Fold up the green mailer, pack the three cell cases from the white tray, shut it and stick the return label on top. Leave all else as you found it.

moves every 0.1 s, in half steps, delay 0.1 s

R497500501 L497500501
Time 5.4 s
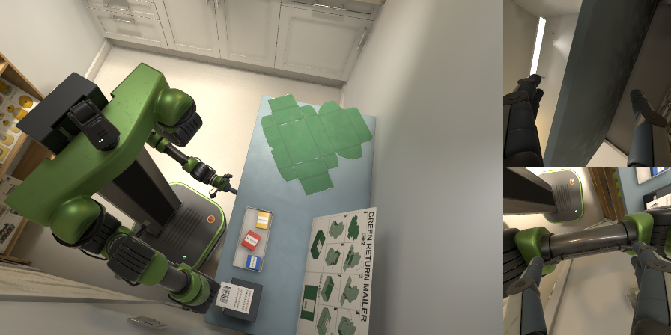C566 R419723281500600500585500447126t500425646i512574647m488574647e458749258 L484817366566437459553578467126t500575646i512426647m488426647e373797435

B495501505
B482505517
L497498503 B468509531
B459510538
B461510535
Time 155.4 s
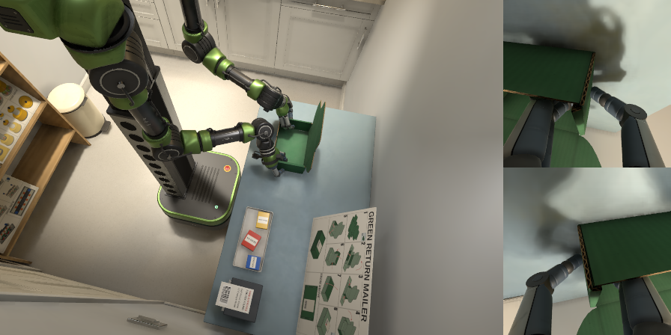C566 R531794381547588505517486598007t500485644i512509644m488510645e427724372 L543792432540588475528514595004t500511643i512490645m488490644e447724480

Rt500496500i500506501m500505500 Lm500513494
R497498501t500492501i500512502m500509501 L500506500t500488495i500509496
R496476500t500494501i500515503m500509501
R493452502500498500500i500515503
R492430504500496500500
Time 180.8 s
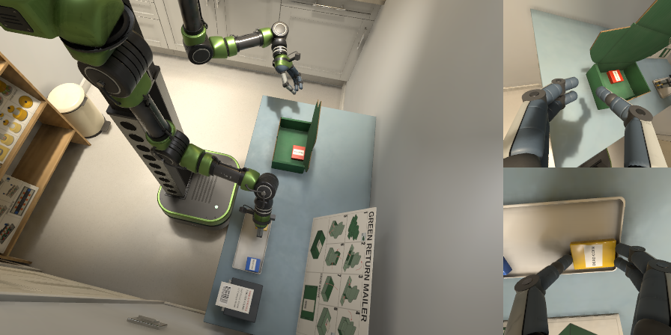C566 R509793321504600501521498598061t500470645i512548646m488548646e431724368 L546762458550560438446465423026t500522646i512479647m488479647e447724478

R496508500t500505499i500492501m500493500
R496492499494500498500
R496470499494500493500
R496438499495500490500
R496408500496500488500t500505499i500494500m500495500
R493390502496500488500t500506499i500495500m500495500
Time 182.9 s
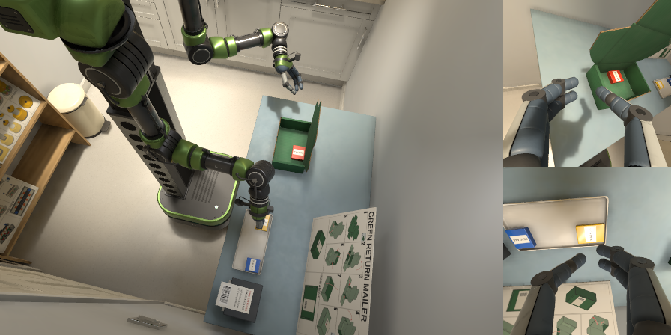C566 R508771321513599497521500598015t500490645i512521647m488523646e424724371 L546762458550560438446465423026t500522646i512479647m488479647e446724478

Rt500504500i500495500m500496500
Ri500495500m500496500
Ri500495500m500496500
Ri500495500m500496500
Ri500495500m500496500
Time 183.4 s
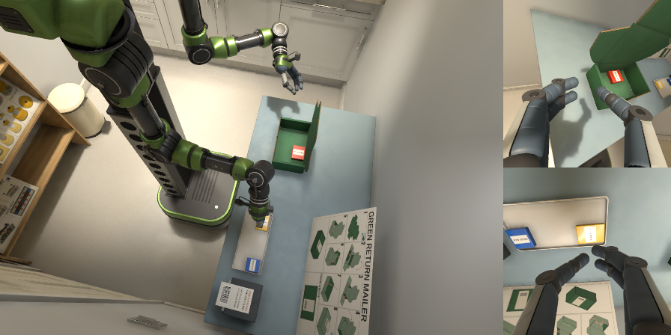C566 R508771321513599497521500598004t500495645i512514647m488517646e424724371 L546762458550560438446465423026t500522646i512479647m488479647e446724478

R499506502t500488500i500503500m500499500
R500524506500500504500t500481500i500511500m500507500
R501542509502502507500
R502556511502502511500t500490500
R504562512502502511500
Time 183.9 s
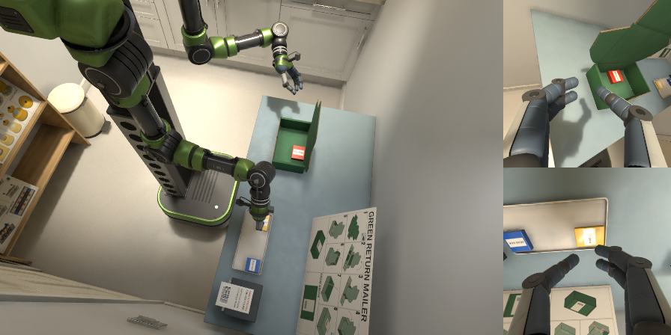C566 R508776322511599498522500598026t500478645i512521647m488521646e425724370 L546762458550560438446465423026t500522646i512479647m488479647e446724478

R504564512502502511500
R502562511503502510500
R501554509502502507500
R500544506
R499534504
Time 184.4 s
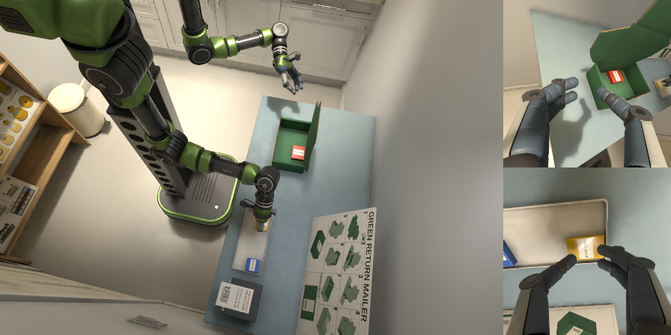C566 R509788324504600499523500597030t500476645i512523647m488523646e429724369 L546762458550560438446465423026t500522646i512479647m488479647e446724478

R497524501
R498514499
hold
R498502499
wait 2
R497502497
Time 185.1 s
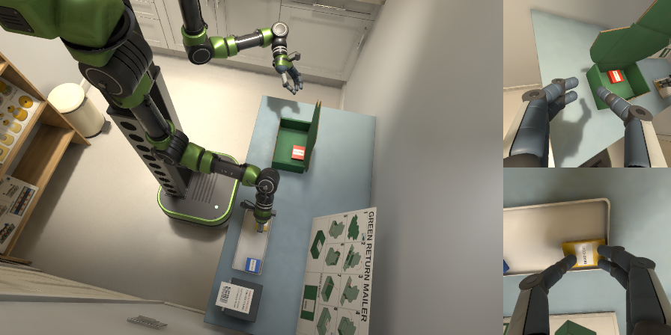C566 R509792324504600499523500597030t500476645i512523646m488523646e430724369 L546762458550560438446465423026t500522646i512479647m488479647e446724478

R496504492
R494504487
R494504483
R492504480
R491504478i500498500
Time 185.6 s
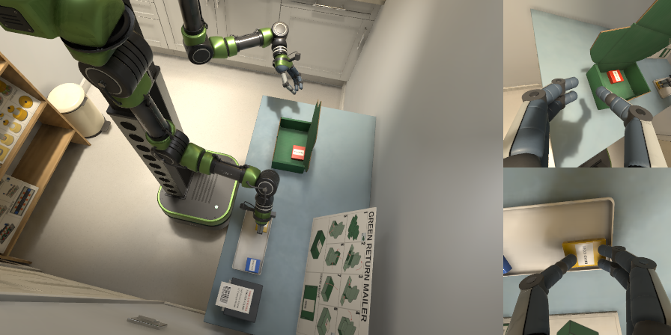C566 R509792322503600499523500597030t500476645i512524646m488523646e431724369 L546762458550560438446465423026t500522646i512479647m488479647e447724478

R492504476
R492502476
R494492483
R495482490t500495500i500503500m500505500
R497480497t500486500i500513500m500514500
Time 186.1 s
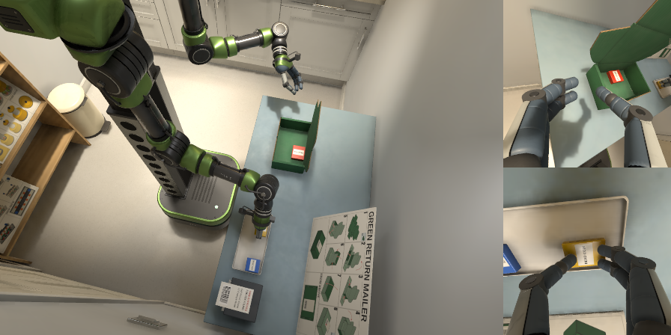C566 R508791318503600499523500597030t500476645i512523646m488523646e431724368 L546762458550560438446465423026t500522646i512479647m488479647e447724478

Rt500479500i500522500m500521500
R497490501m500518500
R497492501
hold
R498494499
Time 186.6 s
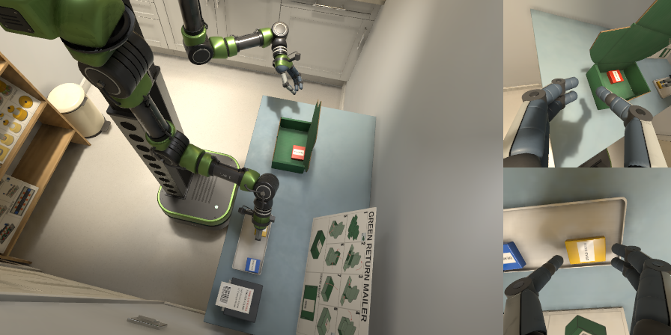C566 R508789318503600499523500597072t500455645i512544646m488544647e430724368 L546762458550560438446465423026t500522646i512479647m488479647e446724478

hold
R498494499
hold
R499494502
hold
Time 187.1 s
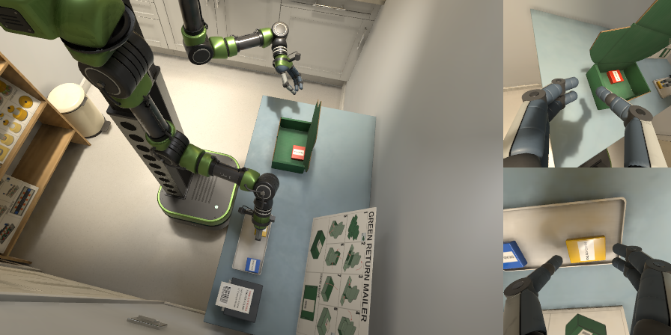C566 R508788318503600499523500597073t500454645i512545646m488545646e430724368 L546762458550560438446465423026t500522646i512479647m488479647e446724478

R499494502
R497494501
R497494501
hold
R497496501
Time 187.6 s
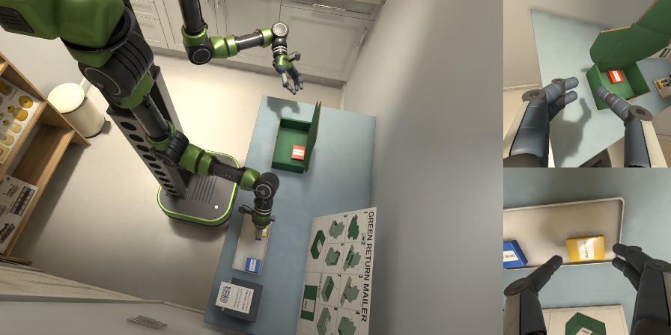C566 R508787318504600499523500597073t500454645i512545646m488545646e430724368 L546762458550560438446465423026t500522646i512479647m488479647e446724478

hold
hold
hold
R497518501500498496500t500501500i500499500m500499500
R497538501498498489500
R496546500t500504500i500497500m500497500
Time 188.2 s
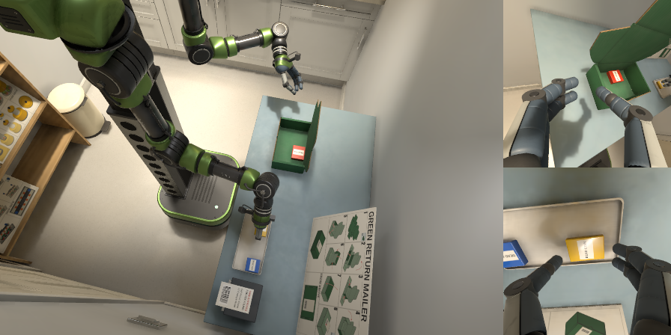C566 R508787318504600499523500597073t500454645i512545646m488545646e430724368 L546762458550560438446465423026t500522646i512479647m488479647e446724478

R496542500t500501500i500499500m500499500
Rt500505500i500496500m500496500
R498514499t500499500i500499500m500499500
Rt500499500
Rt500504500i500496500m500496500
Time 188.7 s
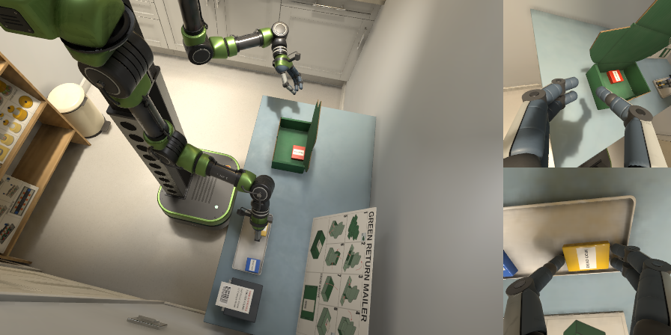C566 R508794318508600498522500597067t500458645i512542646m488542646e428724369 L546762458550560438446465423026t500522646i512479647m488479647e446724478

Ri500495500m500495500
Rm500495500
Rt500499500i500495501m500500501
Rt500499500i500495501m500501500
hold
Rt500503500i500498500m500498499
R498502499t500509499i500494499m500494499
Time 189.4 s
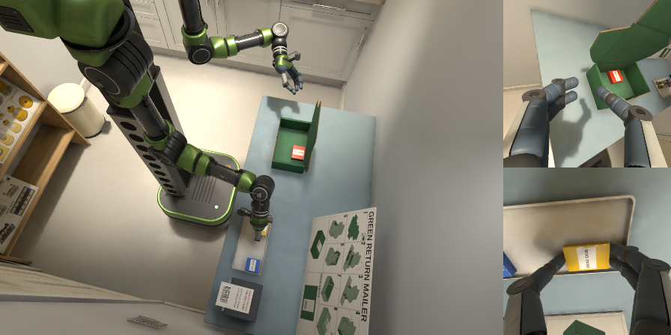C566 R508794318508600499522499597065t500459645i512541646m488541647e428724369 L546762458550560438446465423026t500522646i512479647m488479647e447724478

Rt500514498i500490499m500490499
Rt500514498i500488499m500489499
R498498499i500487499m500488499
R498482499t500513498m500487499
R497462501
R499430508498498495500
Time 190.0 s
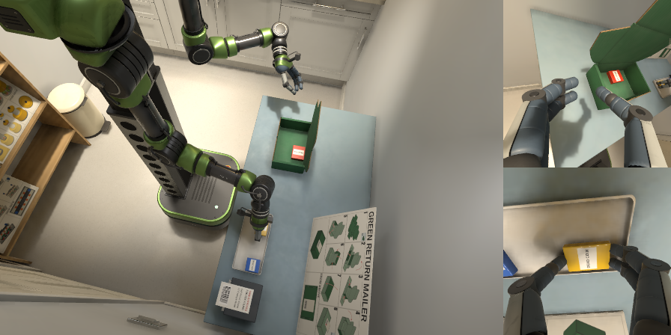C566 R508793318508600498522500597061t500462645i512540646m488539646e428724369 L546762458550560438446465423026t500522646i512479647m488479647e447724478

R499404515498498493500
R501388522498500489500
R500388523498500489500
R500418517
hold
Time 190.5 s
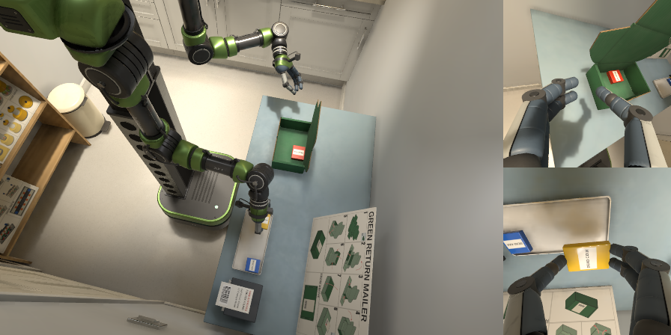C566 R508775321514599497522500598061t500462645i512539646m488539647e424724371 L546762458550560438446465423026t500522646i512479647m488479647e446724478

R499482504
hold
hold
hold
R517498536499496497500
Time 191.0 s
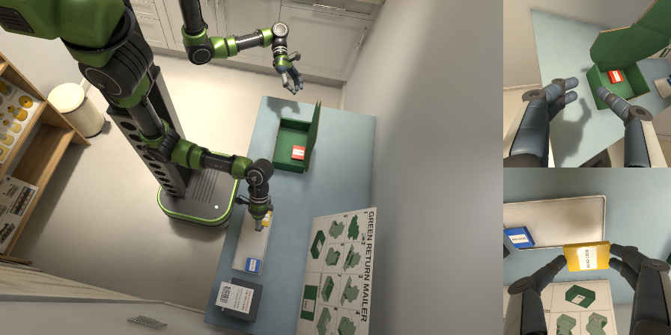C566 R509771322515599497522500598061t500462645i512539646m488539647e423724371 L546762457550560438446465423026t500522646i512479647m488479647e447724478

R535498573500492496500
R551498604500488494500
R557498617500486494500
R560498620500486494500
R560498620500486494500
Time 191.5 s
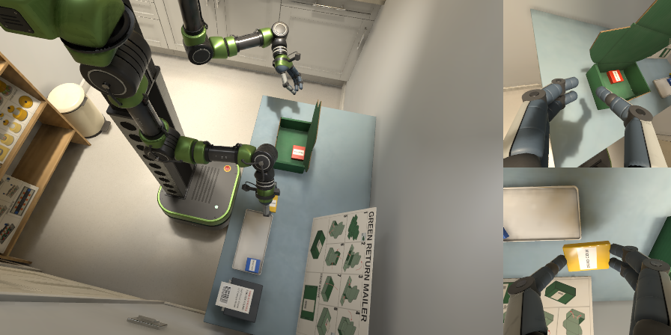C566 R517771337518598497516500599061t500462645i512539646m488539647e424724371 L546762458550560438446465423026t500522646i512479647m488479647e446724478

R560496620500486494500
R560496620500486494500
R560496622500484494500
R556496621501486492500
R537500620500496494500
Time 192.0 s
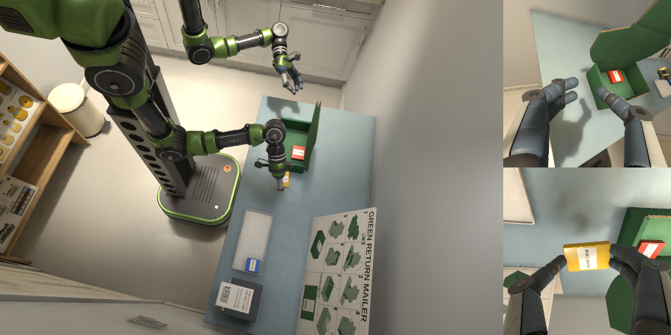C566 R529770361522597498506501600061t500462645i512539646m488539647e431724372 L546762458550560438446465423026t500522646i512479647m488479647e446724478

R514502618502506494500
R497504618501516496500
R487504617501520496500
R485504616501520496500
R488508613501520498500
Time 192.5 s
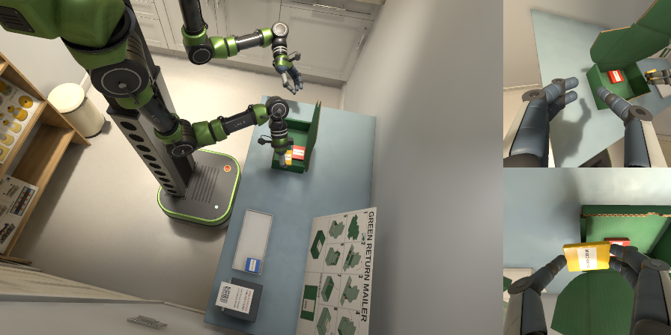C566 R532771384526597496512501599061t500462645i512539646m488539647e437723376 L546762458550560438446465423026t500522646i512479647m488479647e446724478

R502530599503514503500
R517552576503508510500
R521570548505502517500
R515574523504500518500
R511576506505500517500
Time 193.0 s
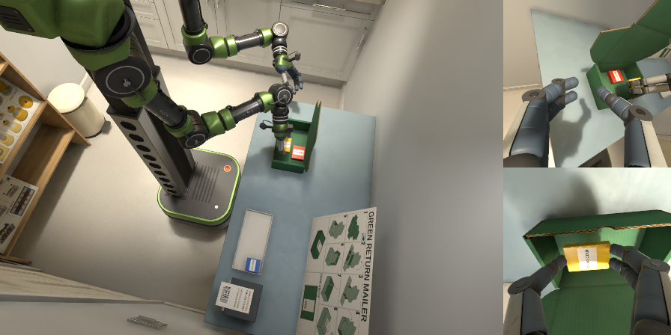C566 R533780401521598495520501598061t500462645i512539646m488539647e446721383 L546762458550560438446465423026t500522646i512479647m488479647e446724478

R505572498505500517500
R503564497
R501552498t500510499i500491500m500491499
R498534499t500503500i500497500m500497500
Rt500499500i500501500m500501500
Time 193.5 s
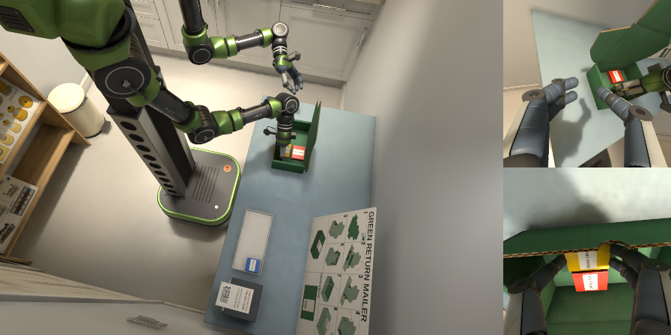C566 R535793401512599497520501598061t500461645i512540647m488539647e454718385 L546762458550560438446465423026t500522646i512479647m488479647e446724478

Rt500498500i500502500m500502500
Rt500497500i500503500m500503500
Rt500498500
R496496499m500501500
R496474499501500498500i500502500
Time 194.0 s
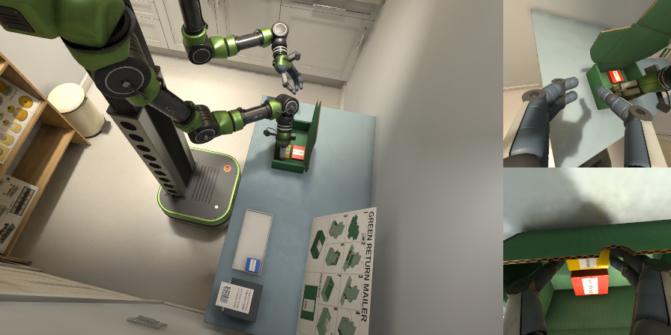C566 R535794401512599497520500598067t500458645i512542646m488542647e455718386 L546762458550560438446465423026t500522646i512479647m488479647e446724478

R496446499500500496500t500499500
R491422501498500489500i500499500
R485410501495500483500i500499500
R478406502495500479500
R476408495497500480500t500504500i500496500m500496500
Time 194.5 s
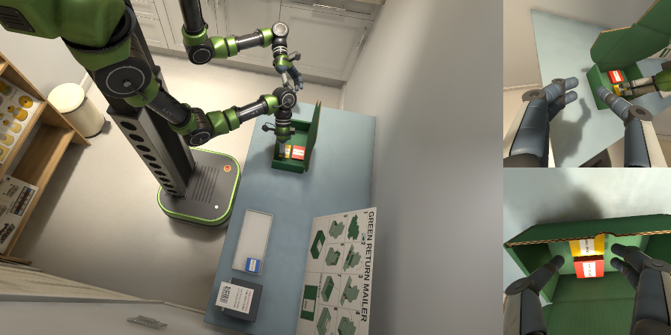C566 R534783401518598496520500598068t500457645i512542647m488542647e450719384 L546762458550560438446465423026t500522646i512479647m488479647e446724478

R485432460497494486500t500512500i500488500m500488500
R494458417498488493500t500512500i500488500m500488500
R501478381500482500500t500512500i500488500m500488500
R505486365499480502500t500512500i500488500m500488500
R505490359499480502500t500512500i500488500m500488500
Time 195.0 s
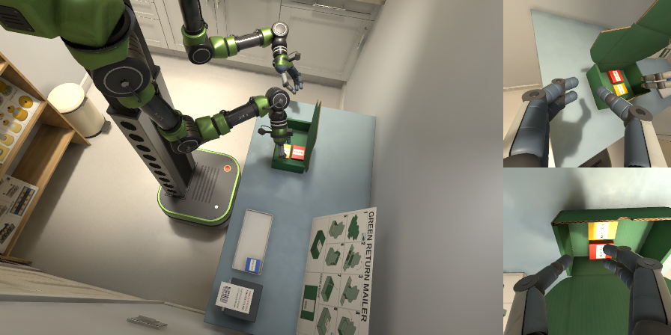C566 R532772390525597497513500599042t500470645i512530647m488530647e441722379 L546762458550560438446465423026t500522646i512479647m488479647e446724478

R501492360499480502500t500511500i500488500m500488500
R486494365499488502500t500503499i500497499m500497499
R467496369499498504500t500502500i500497500m500497500
R451500371498504506500t500503499i500498499m500497499
R444502373500508506500t500508498i500494499m500493499
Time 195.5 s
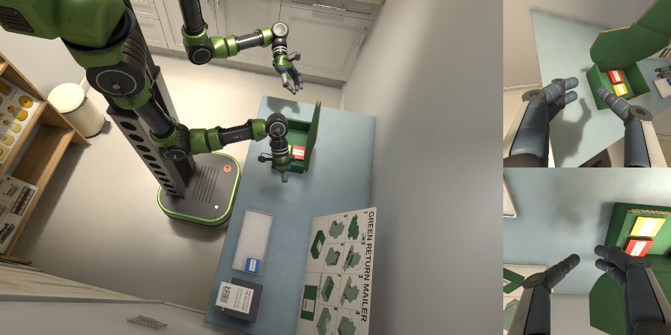C566 R530771363523597500504499600021t500481645i512519646m488519647e434724372 L546762458550560438446465423026t500522646i512479647m488479647e446724478

R444502375500508506500t500501500i500499500m500499500
R444502375500510506500t500504499i500496499m500496499
R444502375499510508500t500497502i500502501m500501501
R444502375500510506500t500498501i500500501
R442502374499510508500
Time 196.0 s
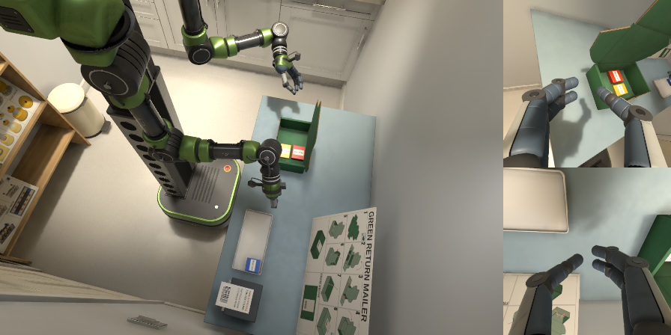C566 R520771338518598499510499599013t500485645i512516646m488515646e427724371 L546762458550560438446465423026t500522646i512479647m488479647e446724478

R442504374497510508500
R442502374497510508500
R444502375500510506500
R444502373500508506500
R446504376499508508500
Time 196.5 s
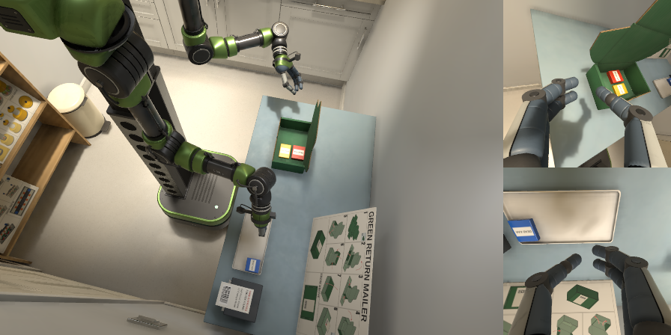C566 R509772313513599499516499599016t500483645i512516647m488516647e427724369 L546762458550560438446465423026t500522646i512479647m488479647e447724478

R454518381499506508500
R465534387499504508500
R474546392499502508500
R477548400499502508500
R482536427500500506500
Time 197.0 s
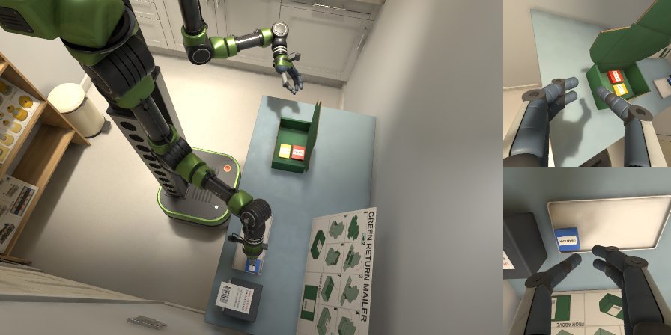C566 R501777290508600499520499598016t500483645i512516647m488516647e433723364 L546762458550560438446465423026t500522646i512479647m488479647e446724478

hold
R495506485499500502500
hold
hold
hold
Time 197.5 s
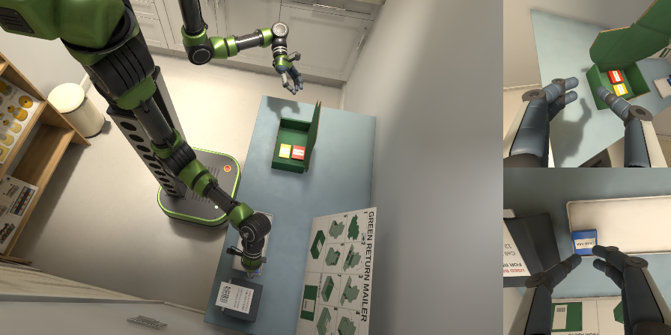C566 R500781283505600499520500598016t500483645i512516647m488516647e436723359 L546762457550560438446465423026t500522646i512479647m488479647e446724478

hold
hold
R498532499499500502500
R496562499500500504500
R496570499
R498554499
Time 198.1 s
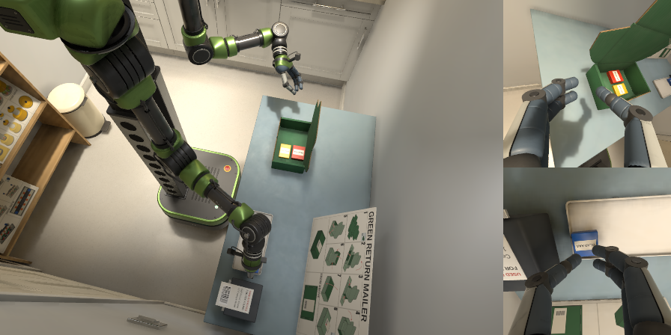C566 R500785283504600499520500598016t500483645i512516647m488516647e437722358 L546762457550560438446465423026t500522646i512479647m488479647e446724478

R499530502
R499512508
R497508514
R498508516
R499508519i500502501m500501500
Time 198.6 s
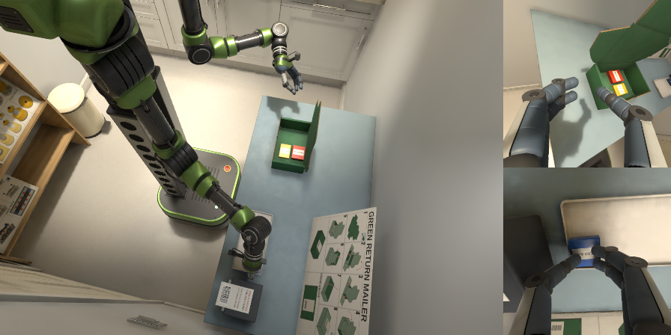C566 R500791283503600499520500598015t500483645i512514646m488515647e438722358 L546762458550560438446465423026t500522646i512479647m488479647e446724478

R501508522i500503501
R500508523t500500501i500504501m500502500
R497508525
R497508525i500505502
R498506523
